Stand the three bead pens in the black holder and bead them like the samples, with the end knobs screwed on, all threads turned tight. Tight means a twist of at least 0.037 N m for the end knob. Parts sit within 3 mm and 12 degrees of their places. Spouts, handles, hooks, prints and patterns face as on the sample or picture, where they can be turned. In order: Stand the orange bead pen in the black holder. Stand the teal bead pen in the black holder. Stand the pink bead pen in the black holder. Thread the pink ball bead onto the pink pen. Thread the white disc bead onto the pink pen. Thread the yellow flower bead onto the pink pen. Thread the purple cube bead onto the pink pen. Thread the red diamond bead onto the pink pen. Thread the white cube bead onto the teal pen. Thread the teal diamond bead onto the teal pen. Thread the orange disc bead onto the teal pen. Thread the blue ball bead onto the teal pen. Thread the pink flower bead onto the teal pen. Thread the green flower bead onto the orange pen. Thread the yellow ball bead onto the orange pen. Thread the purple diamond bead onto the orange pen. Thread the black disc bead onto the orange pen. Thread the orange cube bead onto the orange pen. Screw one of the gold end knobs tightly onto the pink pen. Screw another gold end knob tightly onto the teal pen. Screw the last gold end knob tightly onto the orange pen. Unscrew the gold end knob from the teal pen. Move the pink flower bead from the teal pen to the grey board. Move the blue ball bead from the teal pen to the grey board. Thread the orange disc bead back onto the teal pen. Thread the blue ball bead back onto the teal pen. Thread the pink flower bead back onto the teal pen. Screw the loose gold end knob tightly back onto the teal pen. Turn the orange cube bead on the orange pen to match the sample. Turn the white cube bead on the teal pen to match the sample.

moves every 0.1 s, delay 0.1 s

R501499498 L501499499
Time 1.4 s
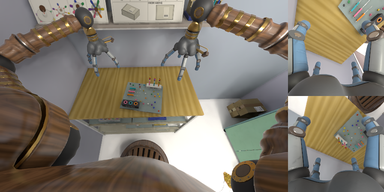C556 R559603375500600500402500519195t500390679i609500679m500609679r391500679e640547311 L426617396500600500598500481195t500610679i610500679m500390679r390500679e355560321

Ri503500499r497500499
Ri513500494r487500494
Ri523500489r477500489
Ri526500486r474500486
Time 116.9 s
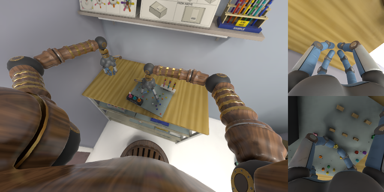C557 R510687383500600500579500561017t500482663i647500657m500518663r353500657e599596331 L425661419500600500587500451019t500520679i520500679m500481679r481500679e367574333

Rt500505500m500494500
Rt500502499i498500502m500497498r502500502
Rt500502498i495500504m500497497r506500505
Rt500503498i494500505m500496497r507500506
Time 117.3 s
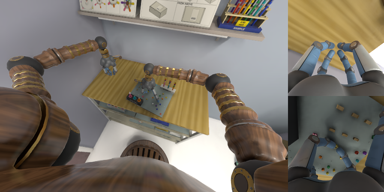C557 R510687383500600500579500561009t500485662i645500658m500514662r355500659e599597331 L425661419500600500587500451019t500520679i520500679m500481679r481500679e367574333

Ri494500505
Ri493500506m500497499r507500505
R499493498500499500500i493500505
R496482497500497500500i496500503r506500504
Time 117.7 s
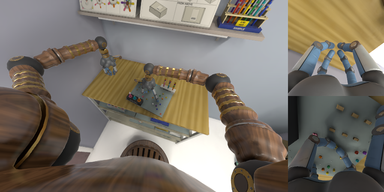C557 R510686383500600500579500562008t500486662i637500665m500514663r364500665e599596331 L425661419500600500587500451019t500520679i520500679m500481679r481500679e367574333

R488469493500493500500i499500500r505500503
R478459488500488500500i498500501e488478511
R470456484500483500500e482475513
R466456483500481500500e477476513
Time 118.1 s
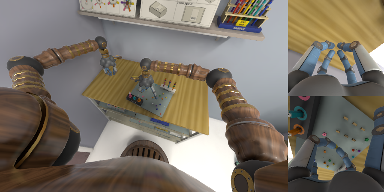C557 R501670378500600501566499575008t500486662i634500667m500514663r368500668e595587335 L425661418500600500587500451019t500520679i520500679m500481679r481500679e367573333

R464459481499480500500i498500502e474478512
R462462480499479500500e471480511
R461467480500479500500
R461472479500478500500
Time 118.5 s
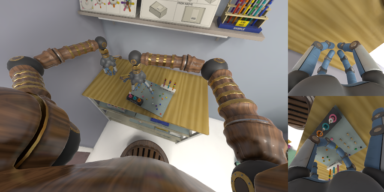C557 R484653370500600500539499592008t500486662i632500669m500514663r368500668e584578340 L425661419500600500587499451019t500520679i520500679m500481679r481500679e367574333

R464481480500480500500i501500499
R473491485500484500500
R484498491499490500500e484497502
R494500496i499500500
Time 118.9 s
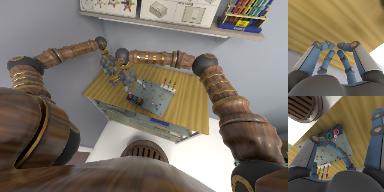C557 R472648364501600500515500599008t500486662i633500668m500514663r368500668e573575342 L425661419500600500587499451019t500520679i520500679m500481679r481500679e367574333

hold
hold
hold
R501506497501510501500
